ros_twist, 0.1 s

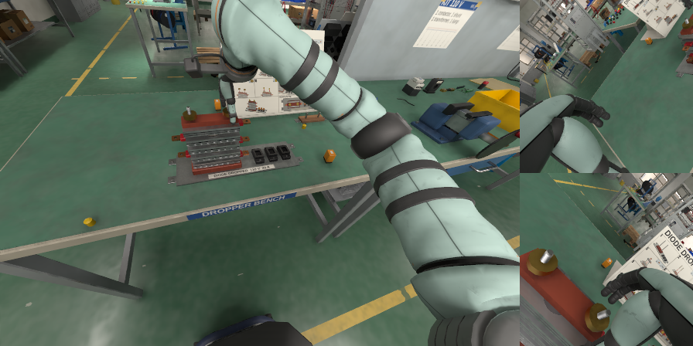R 614 -86 176, 0 0 -100, 100 0 0, 63, tips 12 -1 104, 20 74 105, 5 75 105. L 468 372 321, 0 0 -100, -98 21 0, 72, tips 12 3 105, 21 -82 105, 5 -82 105. Base. Camera 235 -26 397, 60 -26 -76, -29 -95 9

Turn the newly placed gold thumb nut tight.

right_twist: {linear: {x: 0.045, y: -0.002, z: -0.001}, angular: {x: 0.00, y: 0.00, z: 0.00}}
right_gripper: {position: 0.059}
right_thumb: {thumb_x: 0.000, thumb_y: 0.000, thumb_z: 0.000}
right_index: {index_x: 0.000, index_y: 0.000, index_z: 0.000}
right_middle: {middle_x: 0.000, middle_y: 0.000, middle_z: 0.000}
left_twist: {linear: {x: 0.000, y: 0.000, z: 0.000}, angular: {x: 0.00, y: 0.00, z: 0.00}}
left_gripper: {position: 0.072}
left_thumb: {thumb_x: 0.000, thumb_y: 0.000, thumb_z: 0.000}
left_index: {index_x: 0.000, index_y: 0.000, index_z: 0.000}
left_middle: {middle_x: 0.000, middle_y: 0.000, middle_z: 0.000}
cmd_vel: {linear: {x: 0.000, y: 0.000}, angular: {z: 0.00}}
